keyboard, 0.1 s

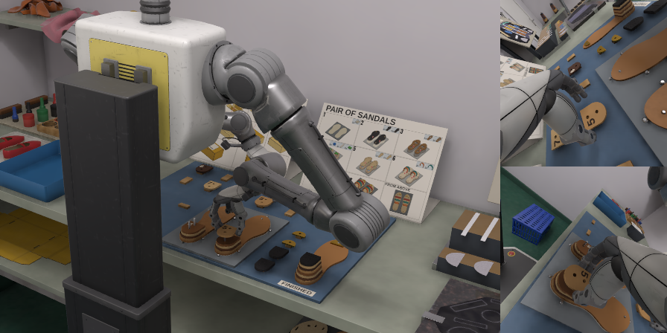R -37 912 1625, 0 100 2, -84 -1 54, 44, tips 14 20 134, 25 79 135, 7 80 135, -11 47 60. L 69 940 1905, 0 100 0, -85 0 53, 69, tips 12 -8 134, 26 -93 135, 7 -94 136, -11 -43 71. Base. Camera 989, 1 41 91, 100 -3 0

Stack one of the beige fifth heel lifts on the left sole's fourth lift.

R> x15
